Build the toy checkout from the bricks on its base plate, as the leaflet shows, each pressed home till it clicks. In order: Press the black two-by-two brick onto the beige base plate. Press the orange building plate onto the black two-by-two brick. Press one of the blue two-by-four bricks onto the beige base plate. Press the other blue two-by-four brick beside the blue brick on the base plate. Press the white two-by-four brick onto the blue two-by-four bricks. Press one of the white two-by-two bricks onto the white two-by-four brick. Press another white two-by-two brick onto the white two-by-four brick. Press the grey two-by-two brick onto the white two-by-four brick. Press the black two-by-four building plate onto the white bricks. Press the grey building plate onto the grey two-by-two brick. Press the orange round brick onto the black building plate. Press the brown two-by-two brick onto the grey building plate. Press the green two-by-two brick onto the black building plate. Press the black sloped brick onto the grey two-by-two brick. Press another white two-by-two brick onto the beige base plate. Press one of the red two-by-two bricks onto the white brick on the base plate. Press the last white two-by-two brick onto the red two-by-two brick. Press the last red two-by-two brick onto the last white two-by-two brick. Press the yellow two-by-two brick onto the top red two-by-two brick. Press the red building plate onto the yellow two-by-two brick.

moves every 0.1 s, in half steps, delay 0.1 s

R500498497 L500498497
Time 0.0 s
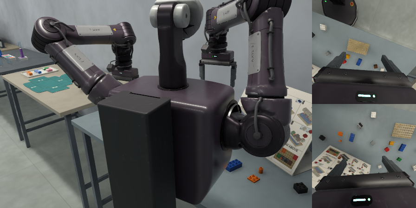C521 R553585507500600500418500557110e562507421 L463601533500600500418500557110e414523475

R500496497 L500496497
R502488496e500490503 L500486497e503488503
R502476496e501476504 L502474496e501474504
R500464497e501466504 L502464496e501464504
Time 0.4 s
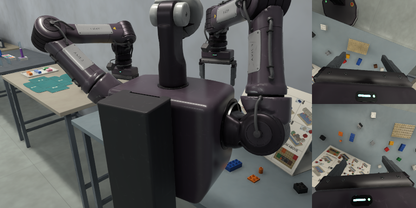C521 R554583507500600500418500557110e562506421 L463599533500600500418500557110e414522475

R499456496e498462504 L500456497e503460503
R499448496e496460501 L500448497e506456500
R500452497e497460503 L500452497e504456502
R502456496e498460504 L499454496e503458503
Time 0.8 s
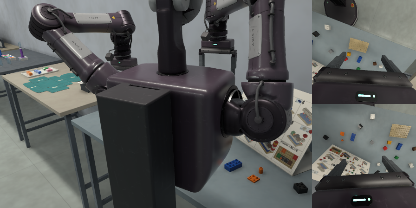C521 R553572507500600500418500557110e562498420 L463589533500600500418500557110e414514475

R502458496e500460506 L500456497e503458503
R500456497e500460506 L502458496e503458503
R500456497e500460506 L502458496e503458503
R502460496e500462506 L500460497e501460504
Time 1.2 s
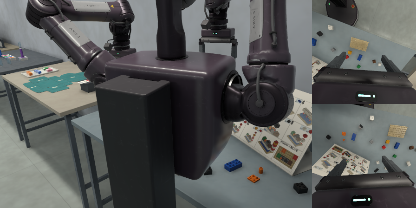C521 R553563507500600500418500557110e561488420 L463580533500600500418500557110e414504474

R502462496e500462506 L500460497e501460504
R500460497e498462504 L500458497e501460504
R500458497e498462504 L500458497e503460503
R500460494e500462506 L500460494e503460503
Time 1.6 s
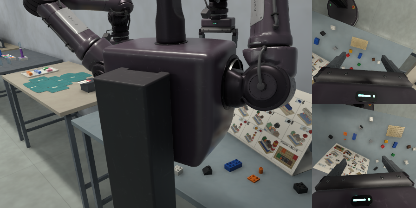C521 R554554507500600500418500557110e561479420 L463571533500600500418500557110e414495475

R500458494e501462504 L500458494e501460504
R500458497e500462506 L502458496e501460504
R500460497e500462506 L500458497e501460504
R500462497e500462506 L500460497e501460504
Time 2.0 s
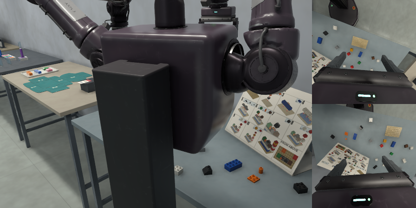C521 R553545507500600500418500557110e562470420 L463562533500600500418500557110e414487474

R500464497e500462506 L500464497e500460506
R502472496e501464507 L502472496e499464508
R500484494e502478506 L502484496e501478507
L500494497
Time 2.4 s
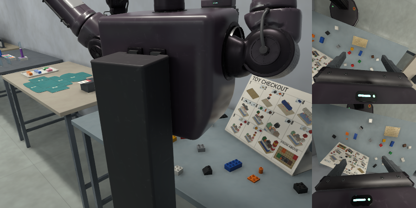C521 R554539507500600500418500557110e562462421 L463555533500600500418500557110e414478475

hold
hold
hold
hold
R502498496 B501503500
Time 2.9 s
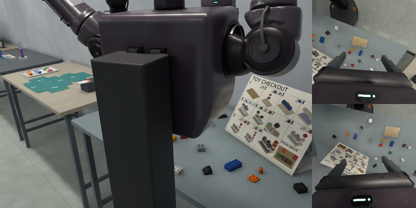C521 R553538507500600500418500557110e562461421 L463555533500600500418500557110e414477475

B502509499
B504516497
B507523496
B509529496
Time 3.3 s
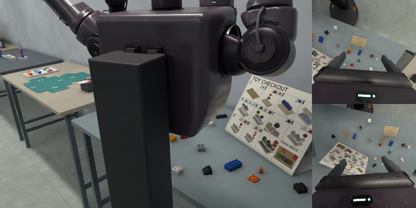C521 R552538510500600500418500557110e559461423 L461555536500600500418500557110e411477478

B510535496
B512540495
B513545494
B514548493
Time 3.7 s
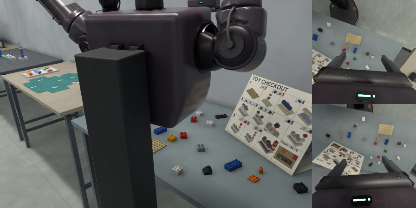C521 R542538523500600500419500558110e550461435 L452555551500600500419500558110e403477492

B515551492
B515552492
B515553493
B516553493
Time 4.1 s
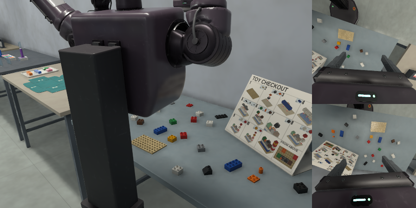C521 R529538541500600500420500560110e536461452 L440555570500600500420500560110e390477512

B516552493
B515551493
B513547493
B512543494
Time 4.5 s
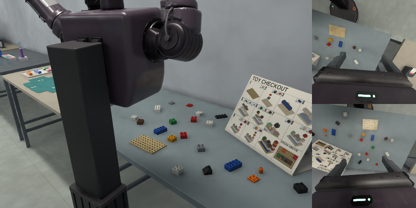C521 R516539561500600500422500562110e519461473 L427555593500600500422500562110e374477538

B511539495
B510533495
B508527496
B506521497
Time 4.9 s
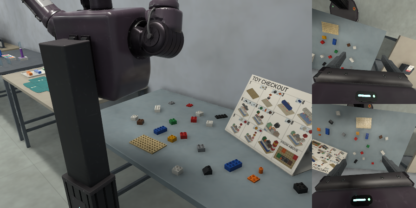C521 R508538573500600500423500563110e510461485 L420555606500600500423500563110e366477552

B504514498
B502507499
hold
hold
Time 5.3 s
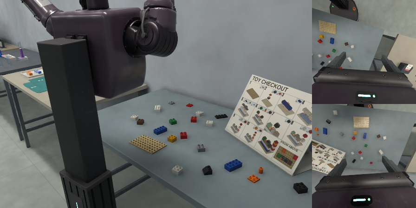C521 R506538576500600500423500564110e507461488 L418555609500600500423500564110e364477556

hold
hold
hold
R515514484500512500460
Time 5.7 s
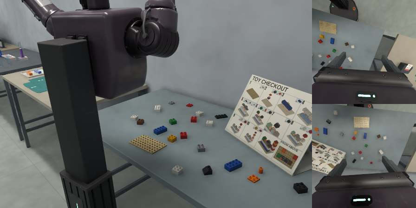C521 R506538575500600500423500564110e507461489 L418555609500600500423500564110e364477556

R537530463500528500460
R560544444500546500460
R575556431500562500460e574508473
R579564427501568502460e605524476
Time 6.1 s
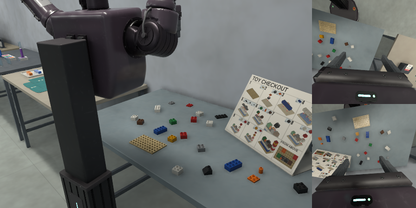C521 R518548565500600500448500585078e518461483 L418555609500600500423500564110e364477556

R581566428500570500465e620540474
R581566428499570498500e621556472
R578564428499570498500e620570465
R579564427499570498500e608578457
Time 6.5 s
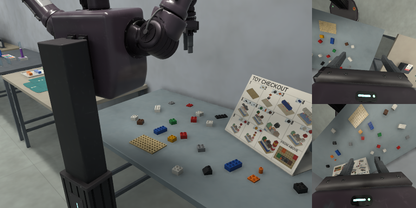C521 R536563550499600500499500600049e546473475 L419555609500600500423500563110e364477556

R580566424499570498500
R578566422499570498500
R576564422502570499500
R571566420502570499500
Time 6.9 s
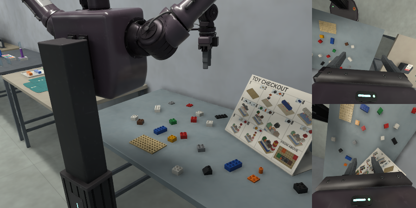C521 R553578533500600500551500586043e560487461 L418555609500600500423500564110e364477555

R567566419500570500500e538568431
R563566414499570498500e533574427
R561566411499570498500e520570425
R558566411500570500500e510580420
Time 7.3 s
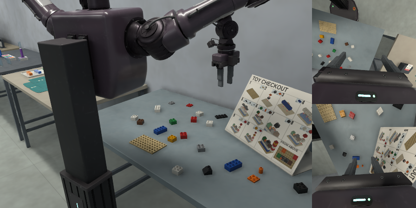C521 R568593515500600500588500547043e567502444 L419555609500600500423500564110e364477556

R557564409500570500500e504596418
R554566406499570498500e492596417
R554566409499570498500e483590428
R554564409499570498500e474574433
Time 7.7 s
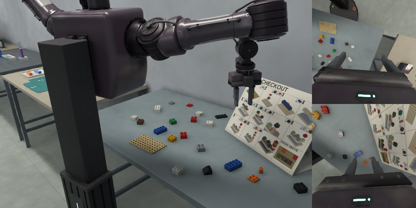C521 R579606498499600500600501501043e566518429 L419555609500600500423500564110e364477556

R555564408499570498500
R555564411500570497500
R555564411502570499500e475522461
R554564409500570500500e481508474
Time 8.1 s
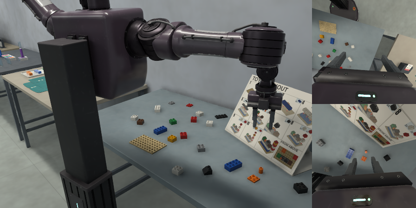C521 R593623475499600500582501443043e558533414 L419555609500600500423500564110e364477556

R554566409499570498500e489502484
R554566412500570497500
R553564415500570497500
R547558426499564498500
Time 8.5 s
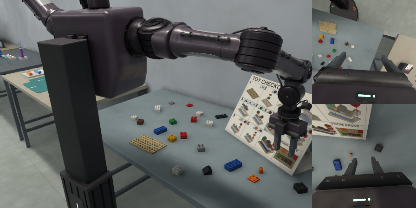C521 R604636457500600500547500412043e556534412 L419555609500600500423500564110e364477556

R537554439500556500500
R523544459502540499500
R512532477500522497500e510504515
R503516492499510498500e508504509
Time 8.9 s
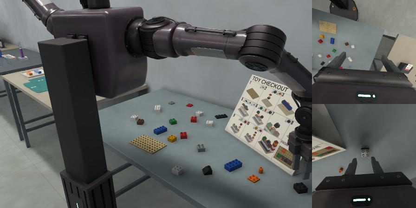C521 R612648445500600500510500400043e559533416 L419555609500600500423500564110e364477556

R499502498
hold
hold
hold
hold
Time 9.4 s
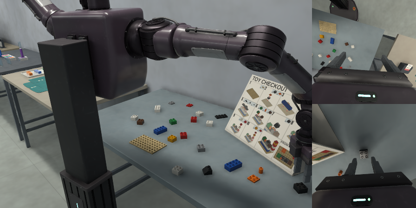C521 R612649445500600500509500400043e560533417 L419555609500600500423500564110e364477556

hold
R494496500
hold
hold
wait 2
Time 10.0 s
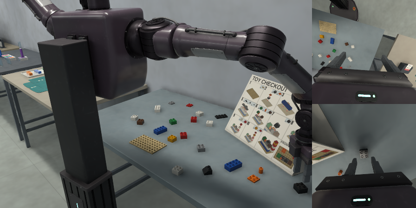C521 R611649445500600500509500400043e559533416 L419555609500600500423500564110e364477556

R502524499502496499500
R503550500502494499500
R502552499e522508541
R500542500e515516530
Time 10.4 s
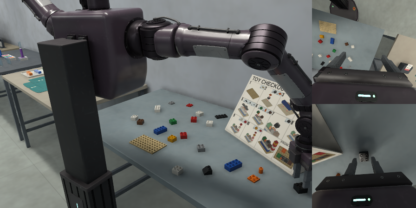C521 R612656445500600500511500401043e562533421 L419555609500600500423500564110e364477556

R497526500e509514516
R497510500e504508507
R497500500
hold
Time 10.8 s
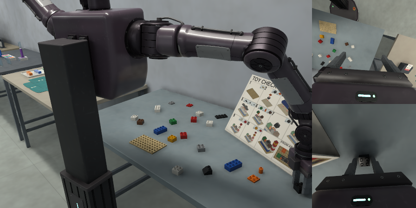C521 R612661445500600500511500401043e565536425 L419555609500600500423500564110e364477556

R497498500
hold
R497498500500500500460
R497498500500500500460
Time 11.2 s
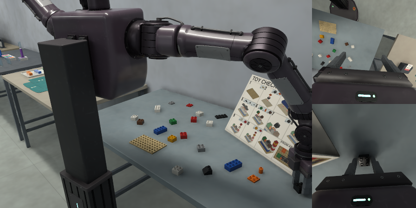C521 R612661445500600500511500401043e565536425 L419555609500600500423500564110e364477556

R497498500500500500460
hold
R499498498500500500463
hold
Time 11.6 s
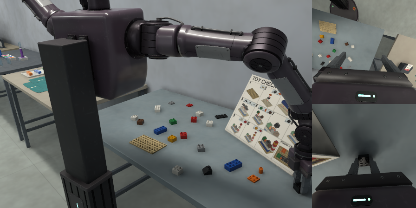C521 R612661445500600500511500401030e565536425 L419555609500600500423500564110e364477556

R497494500
R497474500
R496452501
R481450508500498500500
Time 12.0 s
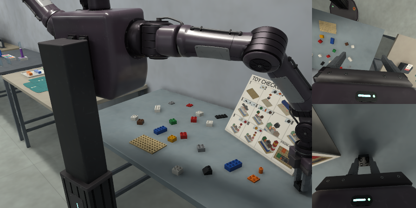C521 R612658445500600500511500401030e564535423 L419555609500600500423500564110e364477556

R463458521500494500500
R435472538498490501500
R411484553498488501500
R397492562500486500500
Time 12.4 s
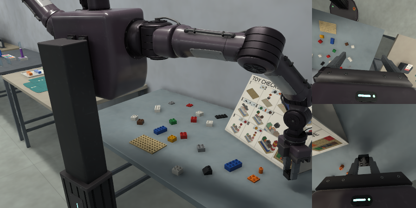C521 R602650451500600500517500401030e558534415 L419555608500600500423500564110e364477556

R393498565500486500500
R388502567500486500500
R388502567501484502500
R390502565501484502500
